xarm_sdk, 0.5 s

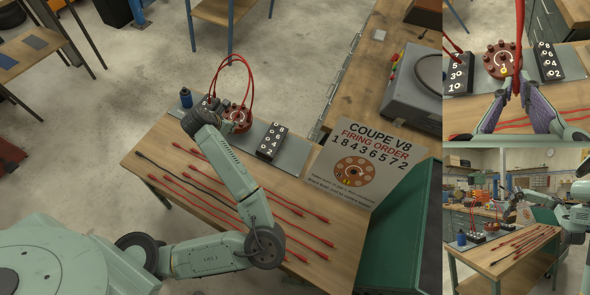R 751 21 183, 64 -9 -76, -13 -99 0, 14. Base. Camera 320 -214 851, 42 27 -86, 53 -85 -1
arm.set_servo_cartesian([751.0, 20.7, 183.4, 179.7, -40.4, -7.3])
arm.set_gripper_position(97)
base.move(0.0, 0.0, 0.0)

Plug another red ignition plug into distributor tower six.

arm.set_servo_cartesian([790.7, 73.8, 192.0, 180.4, -66.7, -27.0])
arm.set_gripper_position(0)
